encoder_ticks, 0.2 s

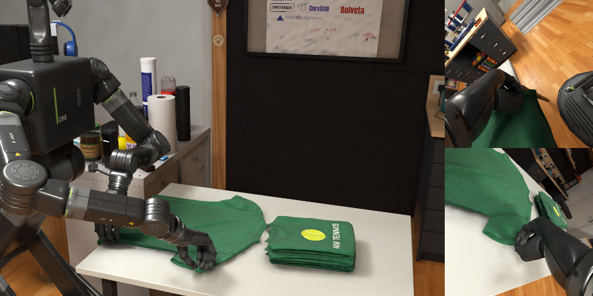R joints 61 42 -80 71 102 -38 -54, 556 -194 815, 13 3 -99, 43 90 9, 0, tips 16 46 119, 20 59 124, 5 58 123, -12 59 122, -28 61 109. L joints 37 12 -76 109 44 -70 -8, 245 -114 814, 0 6 -100, 1 100 6, 0, tips 17 -45 120, 21 -59 123, 4 -59 123, -12 -60 122, -28 -62 109. Torso joints 337. Base. Camera 985 -1254 1531, -30 90 -32, 95 32 0
2746,2525,1134,2858,3209,1613,1437,0,16,46,119,20,59,124,5,58,123,-12,59,122,-28,61,109,2475,2190,1184,3284,2551,1256,1959,0,17,-45,120,21,-59,123,4,-59,123,-12,-60,122,-28,-62,109,337,0,0,2048

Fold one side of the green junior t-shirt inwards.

2747,2521,1134,2855,3208,1612,1438,0,18,57,115,20,48,121,4,55,122,-12,57,122,-28,59,109,2474,2194,1185,3287,2552,1256,1958,0,18,-59,114,20,-47,120,4,-55,122,-12,-58,122,-27,-60,109,337,0,0,2048
